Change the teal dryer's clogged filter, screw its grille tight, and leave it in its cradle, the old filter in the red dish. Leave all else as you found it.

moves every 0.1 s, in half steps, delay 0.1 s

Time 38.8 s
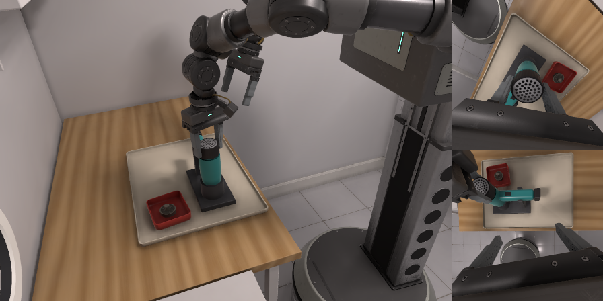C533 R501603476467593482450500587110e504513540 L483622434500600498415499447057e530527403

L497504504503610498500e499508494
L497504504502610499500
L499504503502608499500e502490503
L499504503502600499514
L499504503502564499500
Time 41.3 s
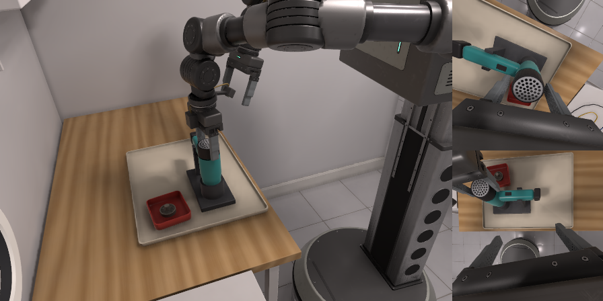C533 R501603476468593481450500587110e504513540 L482622435500600500555500416071e529534400

L500498500500392500500e501492502
L503498501500390500500e500500500
L502498499500390500500e500500500
L500500500500390500500e500500500
L500500500500392500500e500502500
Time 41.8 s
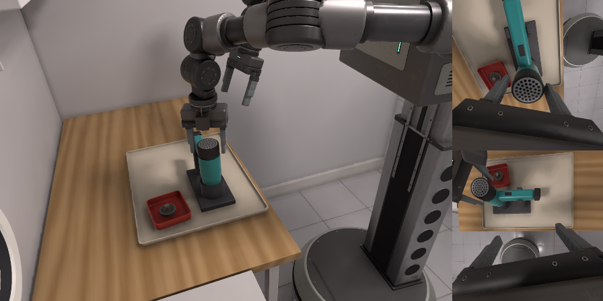C533 R501604476468593481450500587110e504513540 L482622435500600500600500499071e529534400

L500500500500392500500e500502500
L500500500500398500500e500496504
L500498500500434500500
L502498499500474500500
hold
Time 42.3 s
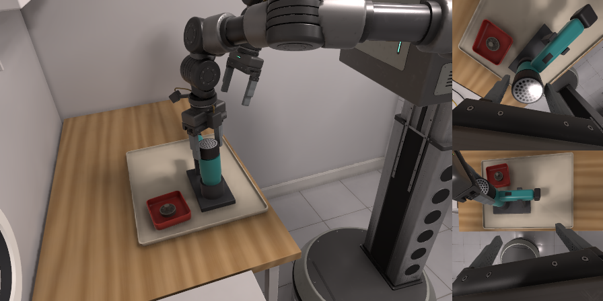C533 R501603476468593481450500587110e504513540 L482622435500600500566500575071e529534400

L500500500500500500460
L500500500500502500460
L500500500500502500460
L500500500500500500460
L500500500500500500460
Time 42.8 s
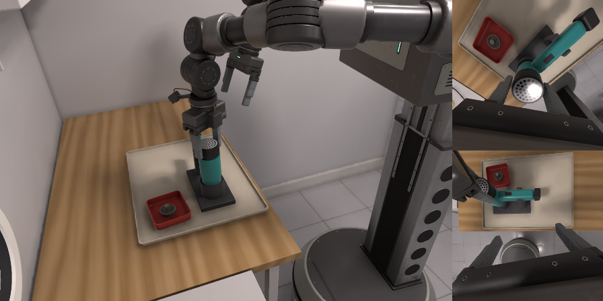C533 R501604476468593482450500587110e504513540 L482622435500600500565500576057e529534400

L500500500500500500490
L500500500500500500490
L500500500500500500490
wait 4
L500500500500544500500
L500500500500586500500
L500500500500606500500e504472507
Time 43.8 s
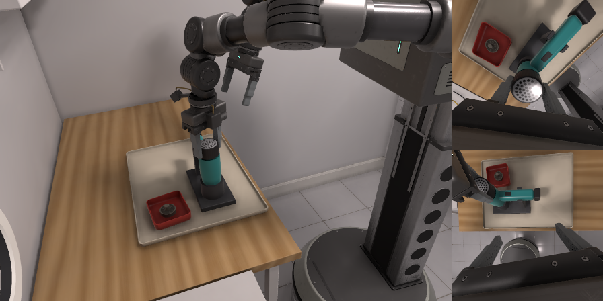C533 R501604476468593482450500587110e504513540 L482622435500600500579500562057e530533400

L500500500500606500500
L500500500500610500500
L500500500500606500500
L500500500501606502500e500496500
L500500500501608502500e500500496
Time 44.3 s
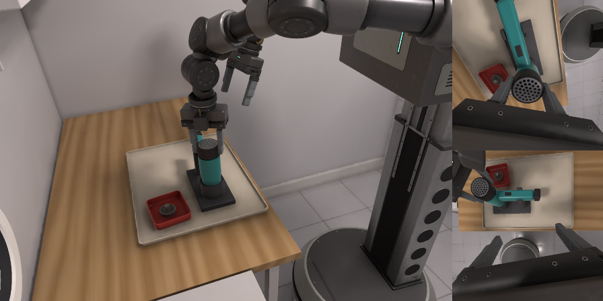C533 R501603476468593482450500587110e504513540 L483622435501600500596499471057e530527403

L498500501501608502500e499502498
L498500501501606502500e499502498
L498500501501608502500e500502496
L498500501501608502500e500502496
L498500501501606502500e501500493
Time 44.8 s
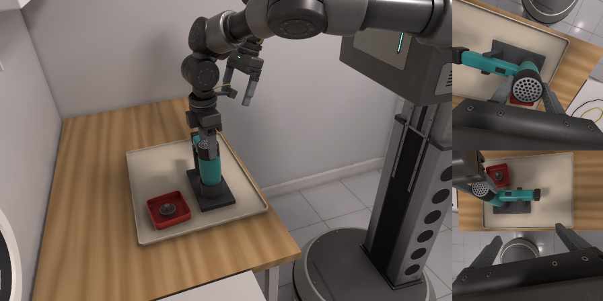C533 R501604476468593482450500587110e504513540 L483622434501600499529499404057e530527403

L498500501503606501500e501498493
L498500501503608501500e501498493
L498500501503608501500e501498493
L497500502503610501500e501500493
L499500503503608501500e501498493
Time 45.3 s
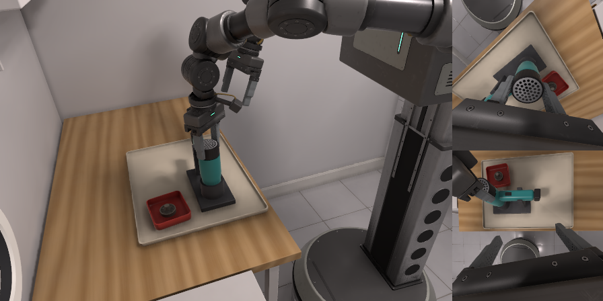C533 R501603476468593482450500587110e504513540 L483622434501600499438500422057e530527403

L499500503503606501500e501498493
L499500503503606501500e500500496
L499500503503600501500e500500496
L499500503503590501500e500500496
L499500503503574501500
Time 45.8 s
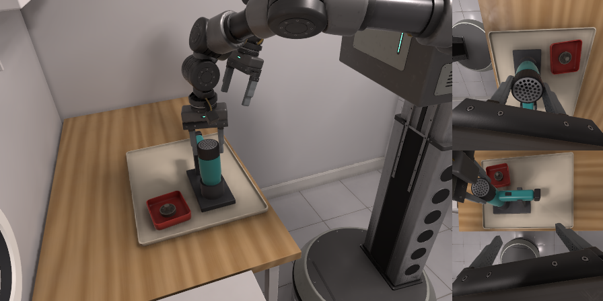C533 R501604476468593482450500587110e504513540 L482622434500600499400500502057e530527403

L499500503503558501500e499504494
L500500500500536500500
hold
hold
hold
L499500498499504503523
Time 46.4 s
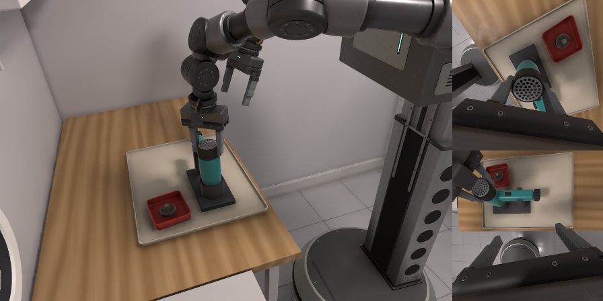C533 R501604476468593481450500587110e504513540 L483622435501600500406501534057e530528402

hold
hold
L500500500500502500500
hold
hold
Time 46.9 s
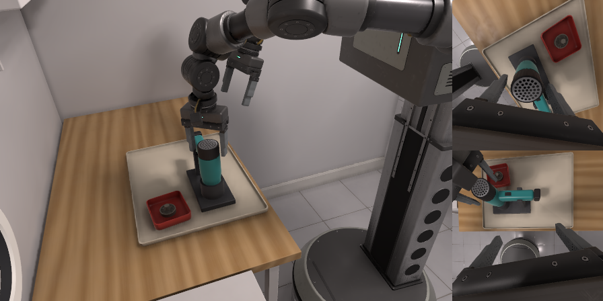C533 R501604476468593482450500587110e504513540 L482622435500600500406500535080e530527402

L500494500
L502466499
L503434498499500503530
L511422496502500515500
L520424496507500528500
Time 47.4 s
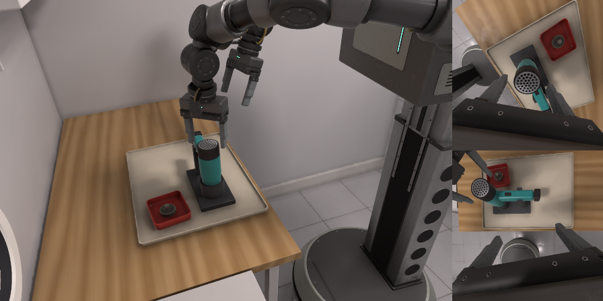C533 R501604476468593481450500587110e504513540 L483614434498600500406498535081e531523401

L527430494509500536500
L527434492509500536500
L523448496507500528500
L517462497506500519500
L510480501503500510500
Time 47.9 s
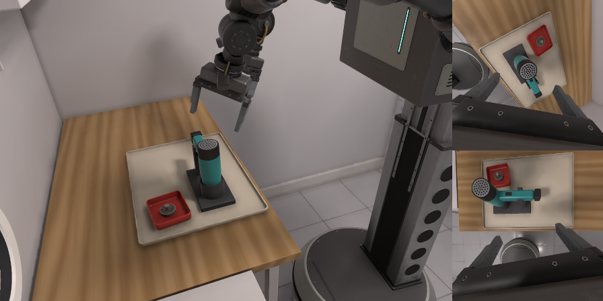C533 R501603476468593482450500587110e504513540 L489597433470595506411470534110e539508381

hold
L500500500501500502500
hold
hold
hold
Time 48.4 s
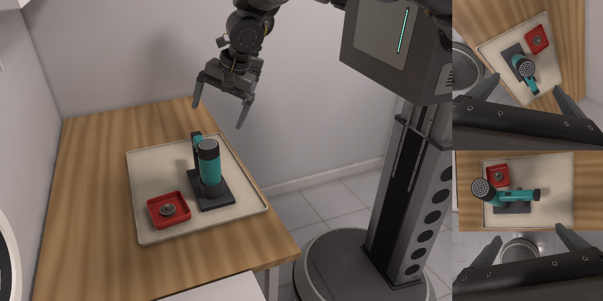C533 R501604476468593482450500587110e504513540 L490596433466594508412466534110e540506378

hold
hold
hold
hold
hold
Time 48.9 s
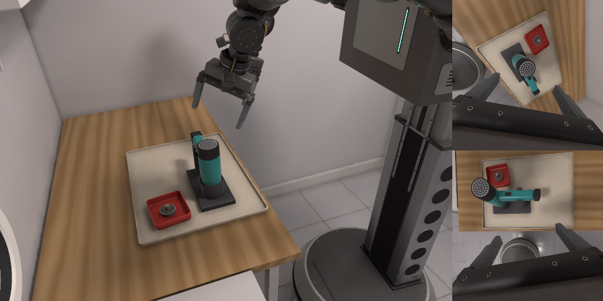C533 R501604476468593482450500587110e504513540 L490596433466594508412466534110e540506378

hold
hold
hold
hold
hold
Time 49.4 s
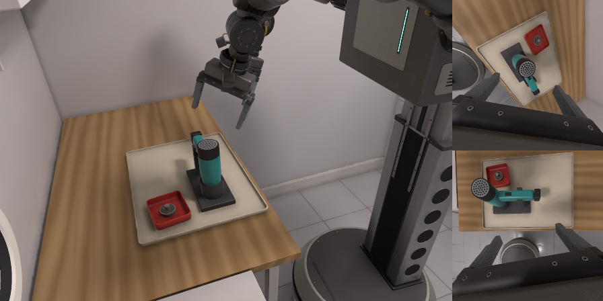C533 R501604476468593482450500587110e504513540 L490596433466594508412466534110e540506378

done
